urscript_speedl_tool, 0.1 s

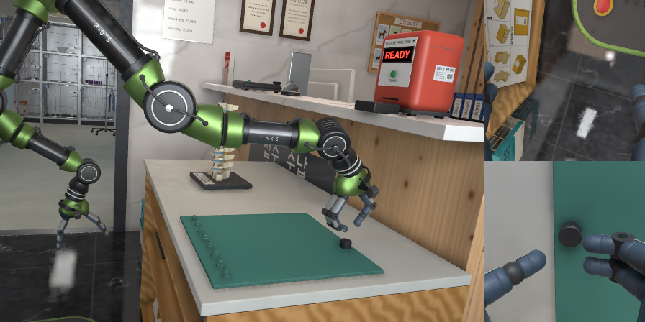R 287 322 866, 10 99 3, -90 10 -43, 31, tips 0 -25 129, 12 24 131, -12 24 131. L -482 570 1210, 22 97 11, -87 24 -42, 126, tips 0 75 145, 12 -74 147, -12 -74 147. Base. Camera 1118, 2 21 98, 100 -9 0

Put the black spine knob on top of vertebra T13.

speedl(in_tool([0.006, 0.009, 0.093, 0.00, 0.00, 0.00]), a=5) # right
rq_move(192) # right
set_thumb([0.000, 0.000, 0.000]) # right
set_index([0.000, 0.000, 0.000]) # right
set_middle([0.000, 0.000, 0.000]) # right
speedl(in_tool([0.000, 0.000, 0.000, 0.00, 0.00, 0.00]), a=5) # left
rq_move(0) # left
set_thumb([0.000, 0.000, 0.000]) # left
set_index([0.000, 0.000, 0.000]) # left
set_middle([0.000, 0.000, 0.000]) # left
set_base([0.000, 0.000, 0.00])
